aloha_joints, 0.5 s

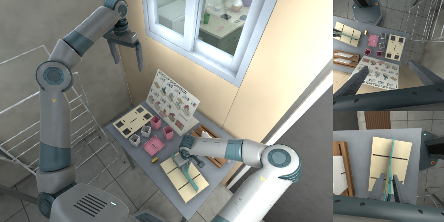R joints 116 26 -123 126 99 -60 32, 469 -105 139, 0 0 -100, -86 52 0, 27. L joints 138 20 -134 46 137 -106 15, 676 302 550, 0 0 -100, 0 100 0, 128. Torso joints 736. Base. Camera 111 -179 1088, 55 27 -79, 43 -90 -2
[2.415, 0.349, -2.337, 0.810, 2.388, -1.858, 0.269, 1.00, 2.032, 0.450, -2.143, 2.193, 1.724, -1.049, 0.557, 0.21, 0.736, 0.000, 0.000, 0.000]

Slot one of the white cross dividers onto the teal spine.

[2.416, 0.349, -2.337, 0.809, 2.388, -1.859, 0.269, 1.00, 2.090, 0.462, -2.116, 2.190, 1.807, -1.078, 0.515, 0.21, 0.735, 0.000, 0.000, 0.000]
